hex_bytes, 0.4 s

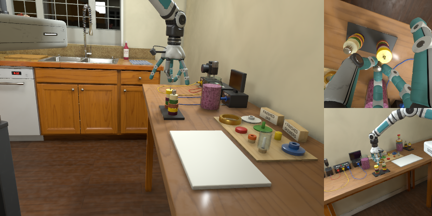R 53 184 1046, -1 100 0, 49 0 87, 12, tips 0 -15 146, 90 -29 145, 8 11 146, -8 12 147, -89 -29 145. Camera 341, 2 30 95, 100 -5 0

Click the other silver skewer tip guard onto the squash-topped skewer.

8648998058187FE79DFFD8008008007F47FE7FF80A80D7FF800800800800800800
